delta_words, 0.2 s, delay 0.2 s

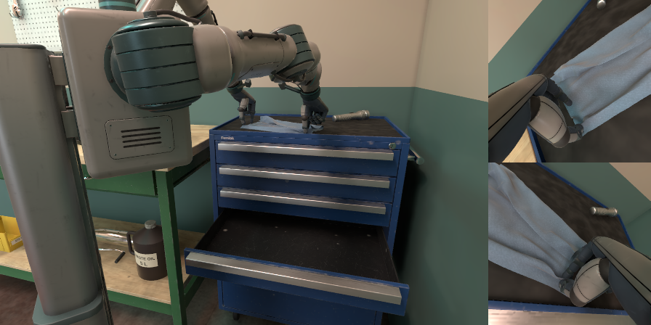R 224 206 1011, -10 99 -1, 60 7 80, 0, tips 15 32 120, 18 46 118, 7 32 70, -8 29 64, -17 31 56. L 11 191 1161, -1 100 -3, -59 -3 -81, 20, tips 15 -20 122, 16 -74 123, 6 -37 87, -9 -32 78, -19 -32 70. Camera 606, -1 30 95, 100 2 0

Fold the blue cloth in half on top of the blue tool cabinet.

R right 1 down 6 away 1 tipaway 0t503527488i505476485m500500500r500500499l501500501 L right 5 down 10 away 8 cw 1 open 1t500501500i500499500m500500500r500500500l500500500
